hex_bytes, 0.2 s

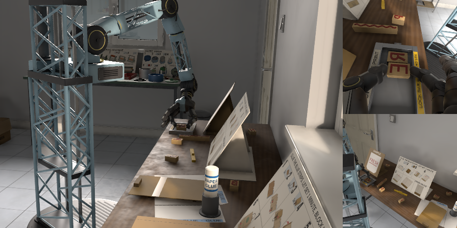R 66 545 2047, -16 64 -76, -99 -7 15, 46, tips 0 -38 176, 30 95 176, 0 31 177, -30 101 174. Base. Camera 581, 1 23 97, 100 -2 0

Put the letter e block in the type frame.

8288007DE800800800AFD8007F47F980080080080080F7FF800800800800800800
